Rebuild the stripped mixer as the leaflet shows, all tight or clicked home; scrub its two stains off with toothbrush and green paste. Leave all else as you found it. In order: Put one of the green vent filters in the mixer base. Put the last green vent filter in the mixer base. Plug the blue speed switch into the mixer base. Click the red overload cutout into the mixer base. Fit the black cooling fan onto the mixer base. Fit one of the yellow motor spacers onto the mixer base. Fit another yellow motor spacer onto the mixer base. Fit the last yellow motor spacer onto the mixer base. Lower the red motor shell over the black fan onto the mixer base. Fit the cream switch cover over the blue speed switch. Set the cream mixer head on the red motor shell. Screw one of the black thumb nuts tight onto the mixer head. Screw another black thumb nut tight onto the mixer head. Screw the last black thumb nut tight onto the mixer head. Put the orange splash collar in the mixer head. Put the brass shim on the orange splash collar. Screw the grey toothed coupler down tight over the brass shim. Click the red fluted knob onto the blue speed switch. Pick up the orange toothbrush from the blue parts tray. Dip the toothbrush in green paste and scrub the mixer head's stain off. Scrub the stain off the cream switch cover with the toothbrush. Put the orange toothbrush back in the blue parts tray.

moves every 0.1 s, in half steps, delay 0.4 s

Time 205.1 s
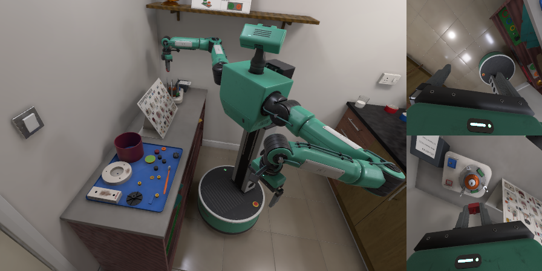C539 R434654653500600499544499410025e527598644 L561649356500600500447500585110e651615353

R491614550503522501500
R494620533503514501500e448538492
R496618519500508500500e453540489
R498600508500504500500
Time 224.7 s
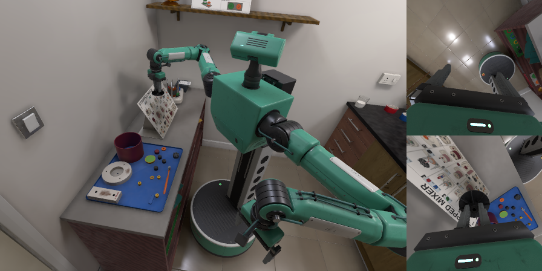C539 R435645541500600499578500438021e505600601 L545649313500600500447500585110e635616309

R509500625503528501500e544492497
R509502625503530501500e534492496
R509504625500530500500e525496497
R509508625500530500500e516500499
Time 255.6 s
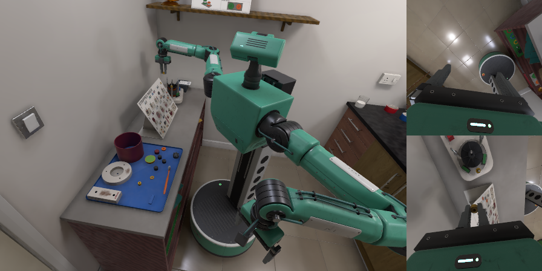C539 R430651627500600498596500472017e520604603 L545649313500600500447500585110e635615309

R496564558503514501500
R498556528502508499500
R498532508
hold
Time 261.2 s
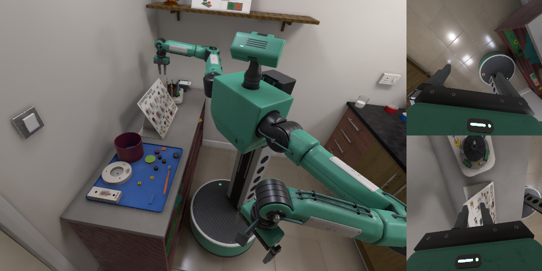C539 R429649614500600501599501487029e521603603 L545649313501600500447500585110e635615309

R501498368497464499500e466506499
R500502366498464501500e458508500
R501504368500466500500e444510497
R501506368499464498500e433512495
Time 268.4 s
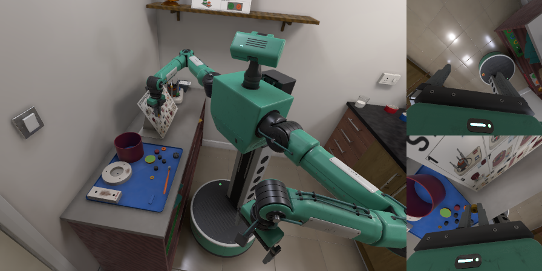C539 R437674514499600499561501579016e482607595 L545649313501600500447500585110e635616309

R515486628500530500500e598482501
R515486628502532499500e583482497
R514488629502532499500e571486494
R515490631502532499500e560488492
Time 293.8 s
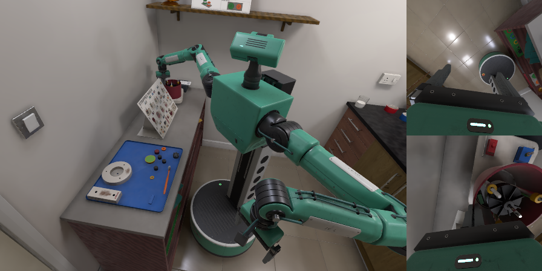C539 R424689647501600500593499538003e498601600 L545649313501600500447500585110e635615309

R498498501
R499498498
R502498496
R505500497
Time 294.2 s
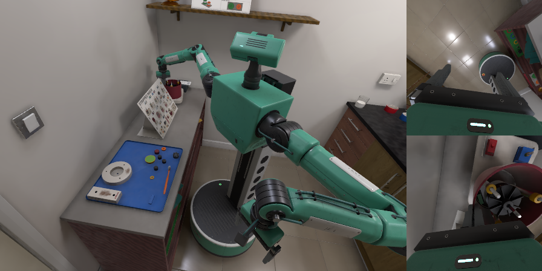C539 R425689647501600500593499538003e498601600 L545649313501600500447500585110e635615309

R504504499
R503508501
R503512501
R503514501
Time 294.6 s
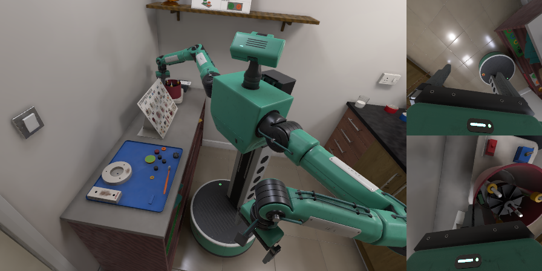C539 R424689647501600501593499537003e498601600 L545649313501600500447500585110e635615309

R500500500
hold
hold
hold
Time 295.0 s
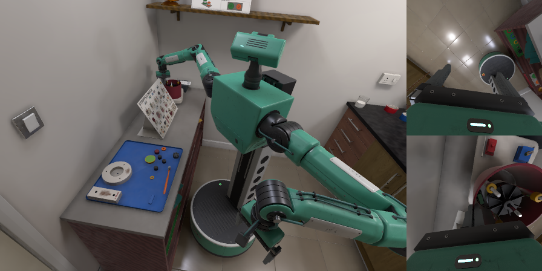C539 R424689647500600501593500537003e498601600 L545649313500600500447500585110e635615309

hold
hold
R503494501
R503488501
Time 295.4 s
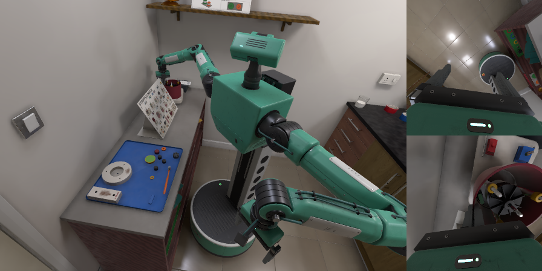C539 R424689647501600501593499537003e498601600 L545649313501600500447500585110e635615309

hold
R502492499
hold
hold
hold
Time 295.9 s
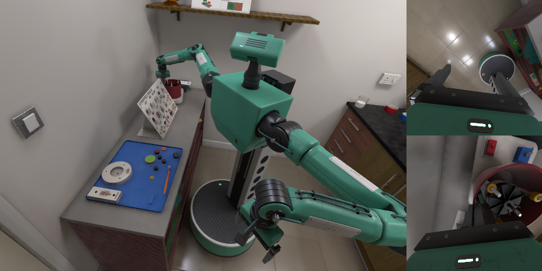C539 R424688647501600501593499537003e498601600 L545649313501600500447500585110e635615309

hold
R503492498
R504492499
R506494501500498500500
R506498501
R506502501
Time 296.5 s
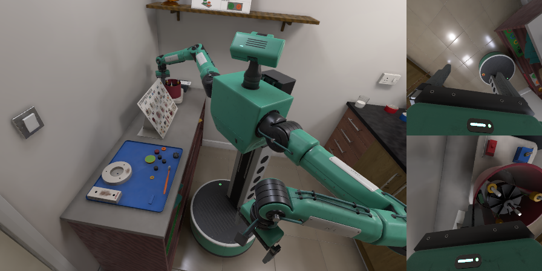C539 R424687647501600501593499537003e498601600 L545649313501600500447500585110e635615309

R504506499502500499500
R503506498
R504502495
R505498497
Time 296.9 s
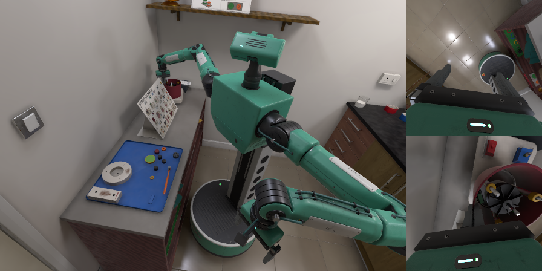C539 R424687647500600501593500538003e499600600 L545649313501600500447500585110e635615309

R506498501
R505498504
R503498505
R503498505
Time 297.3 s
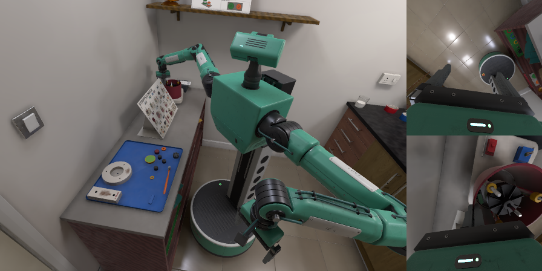C539 R425689647500600501593499538003e499601600 L545649313501600500447500585110e635615309

R501498504
R499498503
R497498499
R499498498
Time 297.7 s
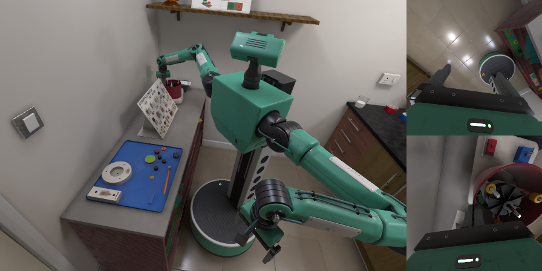C539 R425689647500600501593500538003e499601600 L545649313501600500447500585110e635615309

R502498496
R504498495
R507498495
R506500498
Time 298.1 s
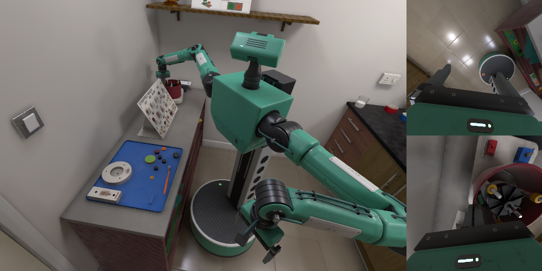C539 R424689647501600501593499538003e498601600 L545649313501600500447500585110e635615309

R506504501
R503506501
R501510502
R501514502
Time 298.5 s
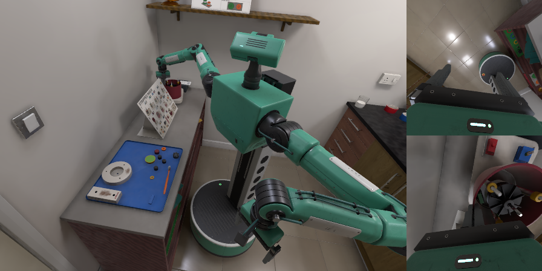C539 R425689647500600501593499538003e498601600 L545649313501600500447500585110e635615309

R501498502
R503500501
R503500501
hold
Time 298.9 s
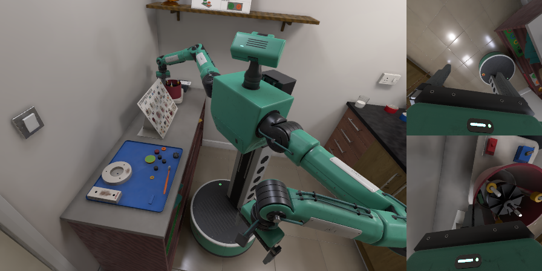C539 R425689647500600501593500538003e498601600 L545649313500600500447500585110e635615309

hold
hold
R504494499
R503488501
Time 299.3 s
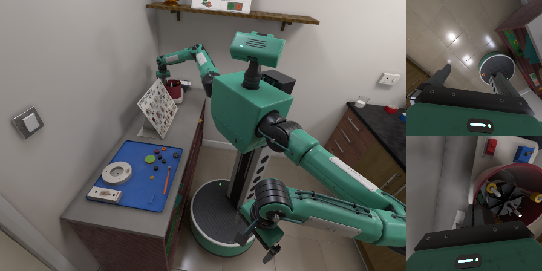C539 R425689647500600501593499538003e499600600 L545649313501600500447500585110e635615309

R503488501
hold
hold
hold
R503494501
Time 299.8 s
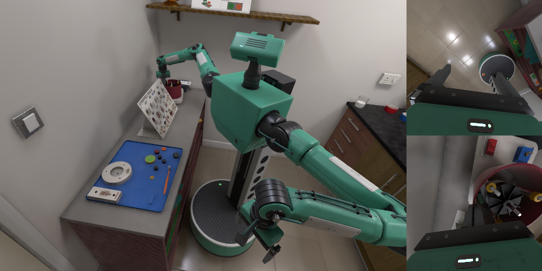C539 R425688647500600501593499538003e499600600 L545649313501600500447500585110e635615309

R503492501
hold
R503494501
R501498502
R501504502
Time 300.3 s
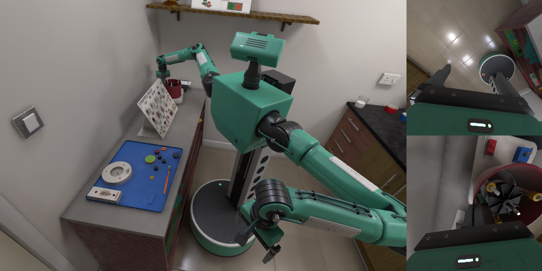C539 R425687647500600501593499538003e499600600 L545649313501600500447500585110e635615309

R503508501
R505504497
R505498494
R507498495
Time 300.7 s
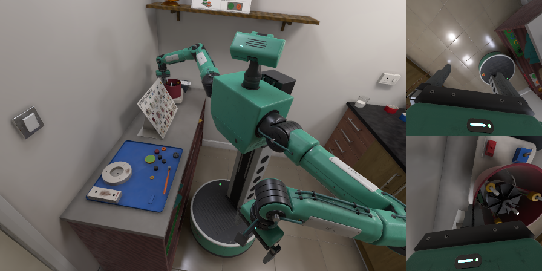C539 R424687647500600501593499538003e499600600 L545649313501600500447500585110e635615309

R507498503
R506498505
R505498507
R502498506
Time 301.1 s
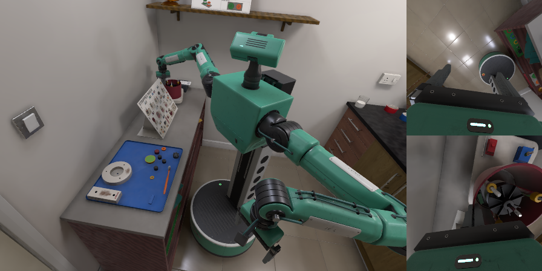C539 R425689647500600501593499538003e499600600 L545649313501600500447500585110e635615309

R499498506
R497498502
R497498499
R499498496
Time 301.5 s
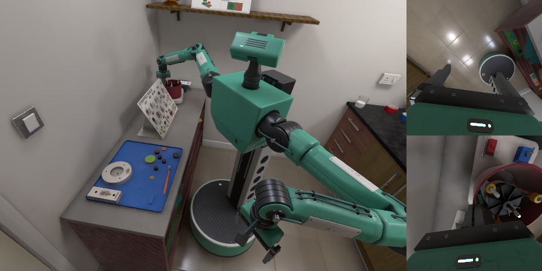C539 R425689647500600501593500538003e499600600 L545649313501600500447500585110e635615309

R501498494
R505498494
R509498496
R509500499
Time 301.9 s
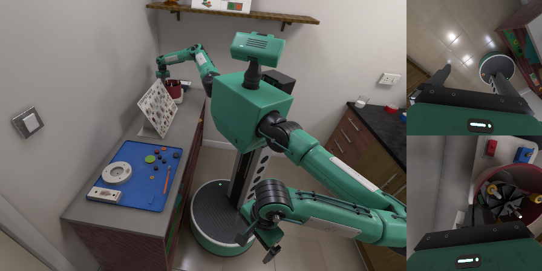C539 R424689647501600501593499537003e497601600 L545649313501600500447500585110e635615309

R506504501
R503508501
R501510502
R502514503
